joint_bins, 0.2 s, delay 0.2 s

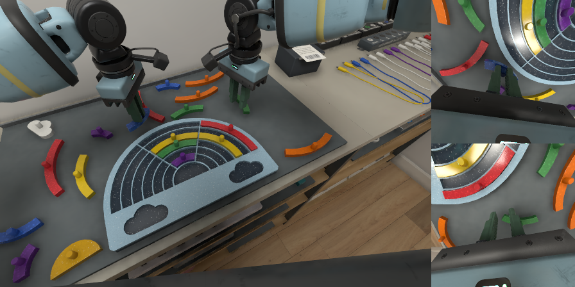R joints 141 13 -124 73 -59 71 101, 597 -101 76, 0 1 -100, 80 60 0, 24. L joints 115 30 -80 89 87 -98 -42, 558 151 84, 1 0 -100, -99 17 -1, 11. Torso joints 387. Base. Head -5 53. Camera 196 -6 422, 60 -5 -79, -9 -100 0

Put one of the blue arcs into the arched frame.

120 122 130 103 129 136 107 56 126 112 129 135 125 126 217 0 128 128 128 128 128 128
